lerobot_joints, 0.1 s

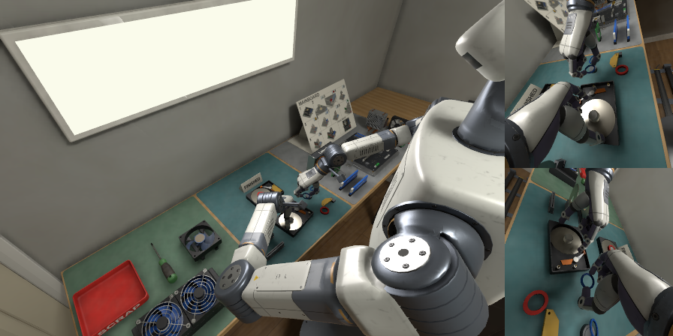R joints 1 60 -37 112 53 -37 -9, 397 -244 42, 1 1 -100, 70 71 1, 16, tips 17 25 107, 17 67 108, 6 45 63, -10 43 56, -22 42 51. L joints 48 15 -86 85 66 -44 -4, 402 -114 38, -22 -6 -97, -30 95 1, 56, tips 15 1 125, 15 -95 125, 6 -44 72, -10 -40 65, -21 -39 58. Torso joints 839. Base. Camera 161 446 837, 45 -60 -66, -82 -57 -4
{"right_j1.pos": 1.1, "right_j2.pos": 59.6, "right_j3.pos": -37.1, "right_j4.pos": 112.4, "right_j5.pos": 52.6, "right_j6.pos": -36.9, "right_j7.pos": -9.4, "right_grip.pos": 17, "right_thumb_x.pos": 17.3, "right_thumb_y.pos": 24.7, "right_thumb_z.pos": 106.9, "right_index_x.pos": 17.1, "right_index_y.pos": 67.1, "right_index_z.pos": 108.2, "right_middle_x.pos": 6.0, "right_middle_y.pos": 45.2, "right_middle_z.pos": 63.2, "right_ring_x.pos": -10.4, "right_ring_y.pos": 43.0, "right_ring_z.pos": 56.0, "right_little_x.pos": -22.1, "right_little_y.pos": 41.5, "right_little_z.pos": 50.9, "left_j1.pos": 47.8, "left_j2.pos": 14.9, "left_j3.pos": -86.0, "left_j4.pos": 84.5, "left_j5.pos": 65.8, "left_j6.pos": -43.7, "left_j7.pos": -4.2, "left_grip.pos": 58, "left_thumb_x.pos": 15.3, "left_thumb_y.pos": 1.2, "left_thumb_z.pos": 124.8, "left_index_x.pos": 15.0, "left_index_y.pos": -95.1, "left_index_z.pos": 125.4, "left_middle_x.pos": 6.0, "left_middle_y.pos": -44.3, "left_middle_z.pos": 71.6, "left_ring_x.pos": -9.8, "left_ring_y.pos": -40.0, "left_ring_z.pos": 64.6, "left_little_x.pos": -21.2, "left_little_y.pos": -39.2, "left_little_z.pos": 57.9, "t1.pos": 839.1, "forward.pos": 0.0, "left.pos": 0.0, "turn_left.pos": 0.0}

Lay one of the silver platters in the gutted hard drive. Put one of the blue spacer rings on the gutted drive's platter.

{"right_j1.pos": 1.1, "right_j2.pos": 59.6, "right_j3.pos": -37.1, "right_j4.pos": 112.4, "right_j5.pos": 52.6, "right_j6.pos": -36.9, "right_j7.pos": -9.4, "right_grip.pos": 1, "right_thumb_x.pos": 17.3, "right_thumb_y.pos": 35.7, "right_thumb_z.pos": 101.9, "right_index_x.pos": 19.1, "right_index_y.pos": 54.2, "right_index_z.pos": 102.2, "right_middle_x.pos": 6.0, "right_middle_y.pos": 45.2, "right_middle_z.pos": 63.1, "right_ring_x.pos": -10.6, "right_ring_y.pos": 43.2, "right_ring_z.pos": 55.8, "right_little_x.pos": -21.8, "right_little_y.pos": 41.5, "right_little_z.pos": 50.8, "left_j1.pos": 47.8, "left_j2.pos": 14.9, "left_j3.pos": -86.0, "left_j4.pos": 84.7, "left_j5.pos": 65.8, "left_j6.pos": -43.8, "left_j7.pos": -4.0, "left_grip.pos": 59, "left_thumb_x.pos": 15.5, "left_thumb_y.pos": 2.4, "left_thumb_z.pos": 124.7, "left_index_x.pos": 15.0, "left_index_y.pos": -95.7, "left_index_z.pos": 125.6, "left_middle_x.pos": 6.0, "left_middle_y.pos": -43.2, "left_middle_z.pos": 74.7, "left_ring_x.pos": -9.8, "left_ring_y.pos": -40.4, "left_ring_z.pos": 65.6, "left_little_x.pos": -21.2, "left_little_y.pos": -39.1, "left_little_z.pos": 59.9, "t1.pos": 839.1, "forward.pos": 0.0, "left.pos": -0.2, "turn_left.pos": 0.0}
